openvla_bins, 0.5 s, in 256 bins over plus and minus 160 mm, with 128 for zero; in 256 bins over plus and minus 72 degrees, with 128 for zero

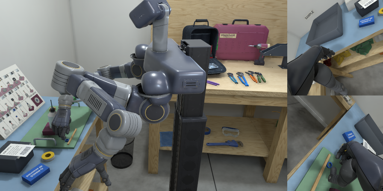R -379 203 1133, -8 91 41, 0 41 -91, 14, tips 17 27 107, 17 68 108, 6 44 74, -10 41 66, -21 39 59. L -163 257 674, 0 91 42, 100 -3 8, 96, tips 15 12 123, 21 -106 124, 4 -106 125, -13 -107 122, -28 -104 102. Base. Camera 699, 1 -91 -42

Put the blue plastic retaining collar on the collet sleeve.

128 147 137 127 128 128 37 128 128 128 128 128 128 128 128 128 128 128 128 128 128 128 128 128 128 128 128 128 255 128 128 128 128 128 128 128 128 128 128 128 128 128 128 128 128 128 128
